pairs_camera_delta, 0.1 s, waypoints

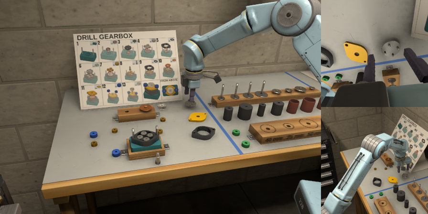R 120 -34 956, -2 87 50, -19 -49 85, 57. Base. Camera 506, 1 -87 -50

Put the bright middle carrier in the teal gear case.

position x=+8 y=+1 z=+17 rotation rx=+0.0 ry=+0.3 rz=+0.2 | base forward=+0 left=+0 turn_left=+0.0
